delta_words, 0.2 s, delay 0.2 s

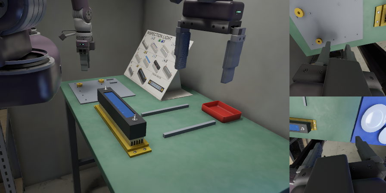R 119 113 420, 0 100 0, 71 1 -71, 94. L -254 278 972, 0 100 -1, 6 -1 -100, 40. Base. Camera 405, 2 39 92, 100 -5 0

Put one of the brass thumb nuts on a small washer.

R right 0 L left 31 down 16 away 46 ccw 17 B500500500
